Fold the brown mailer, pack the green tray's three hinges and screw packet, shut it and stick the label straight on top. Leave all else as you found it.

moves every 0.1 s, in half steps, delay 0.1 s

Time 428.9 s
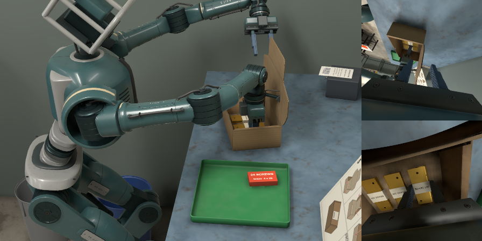C531 R544762658500600500509500400040e504698594 L558718716504571430600501507044e484699758

R499508499
hold
R499496501
R499468501
R500432500
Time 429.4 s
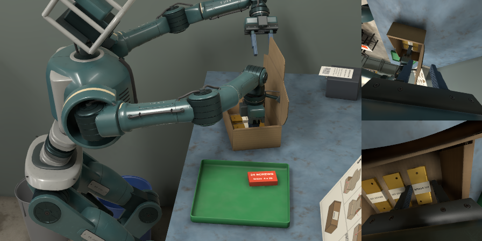C531 R543762658499600500509500400051e504699594 L558718716504571430600501507044e484699758

R501398499
R503386489500500500510e484440499
R502410452
R504450409500502500500
R506478378
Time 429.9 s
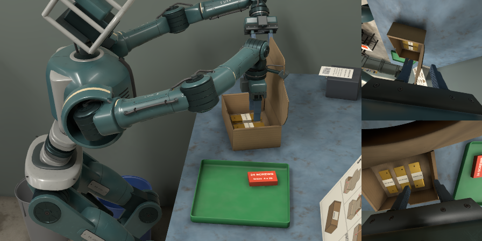C531 R544738651500600500509500400061e501687591 L558718716504571429600501507044e484699758

R506488370
R503494375499502501500
R503500381499504501509
R499522380499506501500e457512420
R493540380500508500500
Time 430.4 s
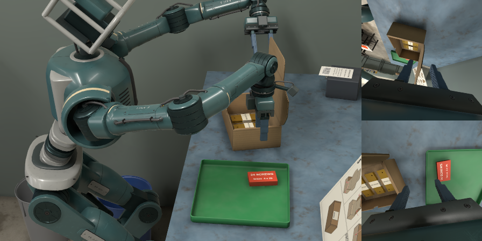C531 R545737618500600500507500400070e493688567 L558718716504571429600501507044e484699758

R490542410500508500500
R492534448
R497518480499502501500
R500506494
hold
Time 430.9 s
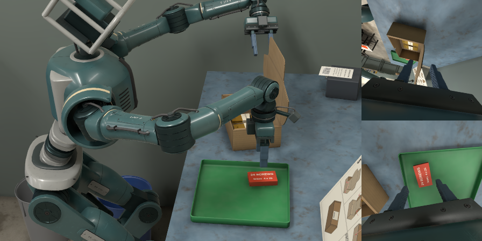C531 R544745601499600500502500400070e485693553 L558718716504571430600501507044e484699758

R500500500
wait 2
R503532497
R504564496
R504576496
R503566497
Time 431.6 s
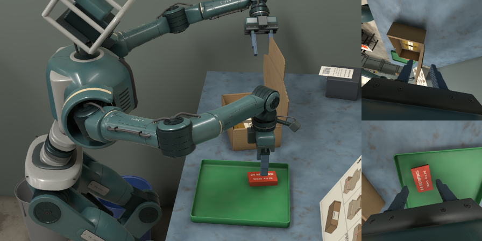C531 R544754600499600500502500400070e486696553 L558718716504571430600501507044e484699758

R501546499
R501526499500500500477
hold
R500502500
hold
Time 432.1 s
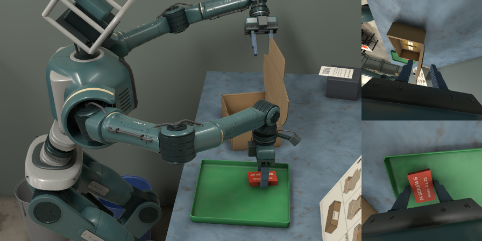C531 R545762600499600500502500400054e486700553 L558718716504571430600501507044e484699758

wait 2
R500496500500500500497
R500476500
R502450504
R502424518501498499500e500462511
R504410540501496499500e510456527
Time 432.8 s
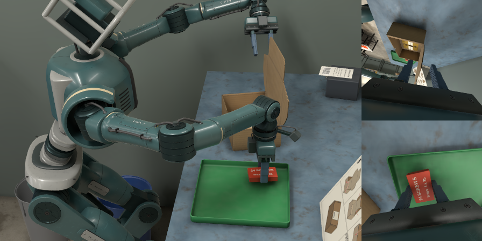C531 R545757600499600500502500400049e486698553 L558718716504571430600501507044e484699758

R504410568499494499500
R505422593499492501500
R501450603499494501500
R498476606
R495496612501498499500
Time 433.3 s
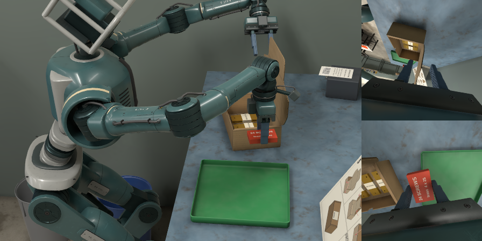C531 R545737619499600499507499400049e493688566 L558718716504571430600501507044e484699758

R494506619e531490583
R493510626
R493508626500498500500
R494510627
R494510622
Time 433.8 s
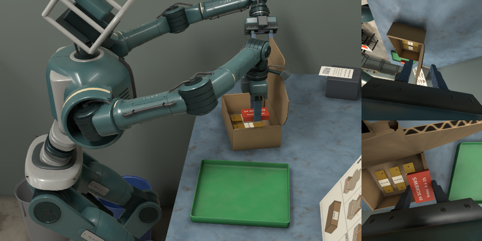C531 R543737651499600499509499400049e501687590 L558718716504571430600501507044e484699758

R495506592
R496504557
R499502524
R502500507
hold
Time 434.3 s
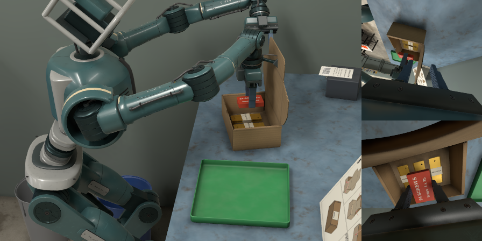C531 R542739672499600499509499400049e502688609 L558718716504571430600501507044e484699758

hold
R500536500
R500572500
R500592500e508534494
R500586500
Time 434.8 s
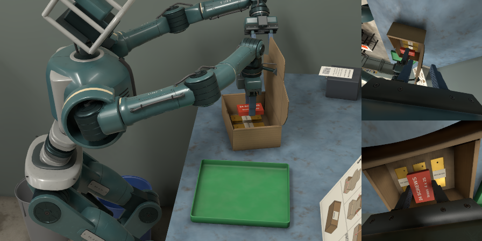C531 R542749673499600500509500400049e503692608 L558718716504571430600501507044e484699758

R499560499
R500532500500498500511
R500510500
hold
hold
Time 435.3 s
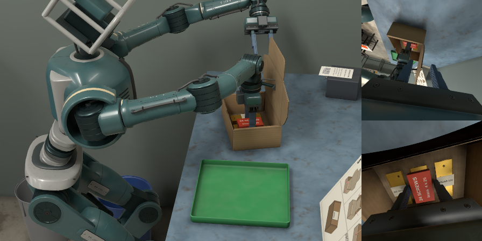C531 R542760673499600499510500400060e505698608 L558718716504571430600501507044e484699758

R500496500
R500468500
R501432499500502500484
R501402493
R500392480501506501500
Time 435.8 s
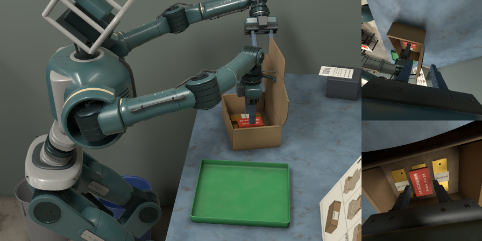C531 R542751672499600499509500400052e504694608 L558718716504571430600501507044e484699758

R496416444506516506500
R494448403510524513500
R492466379512530517500
R492470376512532517500e475492385
R492470376512534514500e468496389
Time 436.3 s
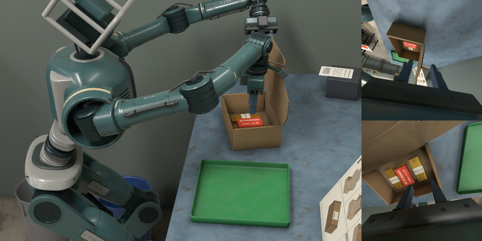C531 R541733651491599508490507401044e501687590 L558718716504571429600501507044e484699758

R495472378512536517500e465506400
R508472399516544521500e473510430
R524472426519556526500
R533474454520562528500
R540476475522564529500
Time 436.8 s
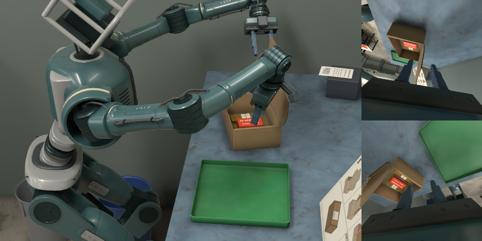C531 R544725624480594529447515416044e493688567 L558718716504571430600501507044e484699758

R549478489525570532500
R558478497526576533500
R565478507526576533500
R567480514525570529500
R556488526519552521500
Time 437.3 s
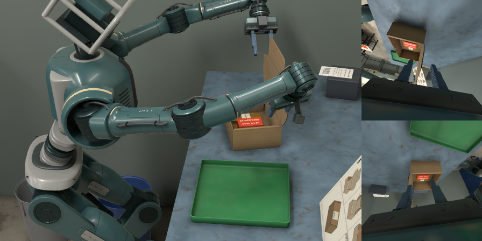C531 R559719623485577562404505471044e495693569 L558718716504571430600501507044e484699758

R540496530510530513500
R522500521504514507500
hold
hold
hold
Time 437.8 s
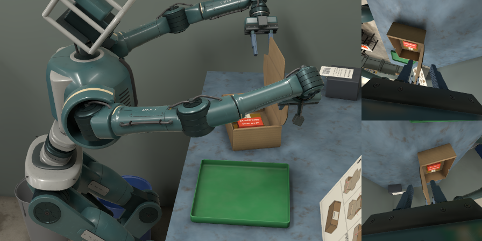C531 R566718628491571570400497491044e498694574 L558718716504571430600501507044e484699758

hold
R498518517500500497490 L501518484500500500490
R497536535500500497478 L502538469500498500478
R497546544e504514498 L503548462
R495542543e503510500 L503544465
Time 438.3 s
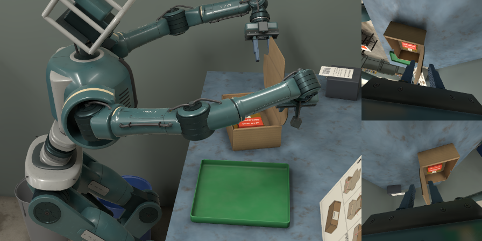C531 R565723632492571570400498491030e498696573 L559723712505571430600501508030e484702759

R495530531 L501530473
R499518516501500499478 L500518483499500501478
R500506506
L500502497
R500500500 L500500500
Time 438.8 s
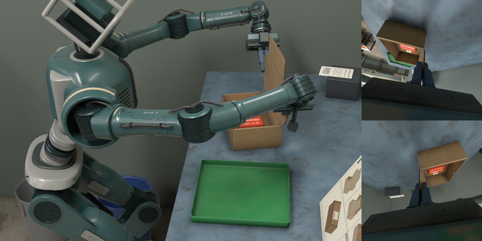C531 R565728638492571570400498491003e499698573 L559729707504570429600502508003e484705759

hold
hold
R500500500499504499500 L500500500500496500500
R494500500500522497500 L494500500501476499500
R487500502498544496500 L489500497501454499500e443492571
R480500500498556496500 L482500496501444499500
